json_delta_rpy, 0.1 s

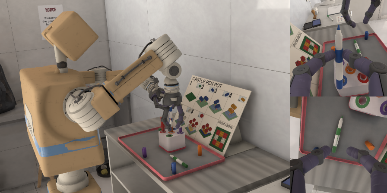R 412 -118 957, 0 0 -100, 98 22 0, 25, tips 0 -21 146, 0 21 147. L 486 37 983, -1 -95 -32, -99 5 -13, 8, tips 0 13 146, 0 -12 146. Base. Camera -197 -1173 1439, 41 87 -27, 89 -44 -7

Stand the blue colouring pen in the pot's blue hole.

{"right": {"position": {"x": 0.2, "y": -0.3, "z": -0.1}}, "left": {"position": {"x": 2.0, "y": -1.9, "z": -5.6}, "rotation": {"roll": -1.0, "pitch": 1.6, "yaw": 0.2}, "grip": 0.00}}
